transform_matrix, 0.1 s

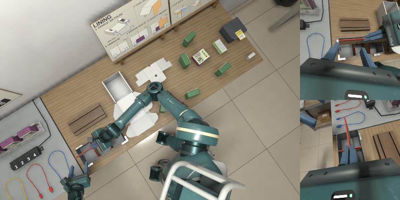R 541 -31 154, 53 54 -66, 71 -71 0, 2. L 567 71 220, 32 -60 -74, -88 -47 0, 64. Base. Camera 255 -190 1267, 3 -14 -99, -98 -21 0
right matrix: 0.466 0.709 0.529 0.541 0.464 -0.705 0.536 -0.031 0.753 -0.004 -0.658 0.154; gripper: 0.002
left matrix: 0.350 -0.881 0.318 0.567 -0.648 -0.472 -0.597 0.071 0.677 0.003 -0.736 0.220; gripper: 0.064
base: 0.000 0.000 0.000

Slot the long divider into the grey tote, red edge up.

right matrix: 0.468 0.711 0.525 0.532 0.465 -0.703 0.537 -0.024 0.751 -0.007 -0.660 0.148; gripper: 0.000
left matrix: 0.350 -0.881 0.318 0.568 -0.648 -0.473 -0.597 0.071 0.676 0.002 -0.736 0.220
